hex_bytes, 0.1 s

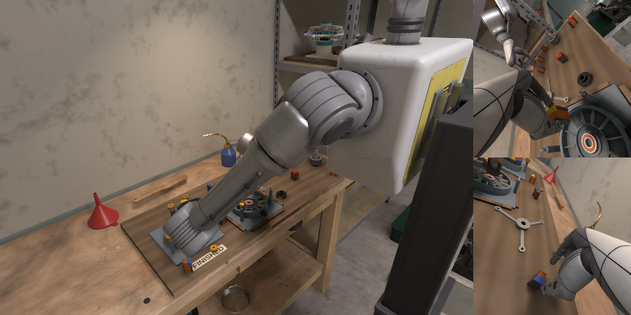R 172 613 1206, 0 100 1, -99 0 -16, 23, tips 14 23 134, 16 78 135, 7 47 80, -11 44 71. L 49 586 911, -25 95 17, -55 0 -84, 11, tips 15 -31 134, 17 -68 136, 7 -48 68, -11 -47 60. Base. Camera 709, -2 47 88, 100 4 0

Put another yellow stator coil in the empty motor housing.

8047FA82E80180280EC748008008008008008008008008008008008008077FF81A8067F27EFFFF800800800800800800800800800800800800800800800
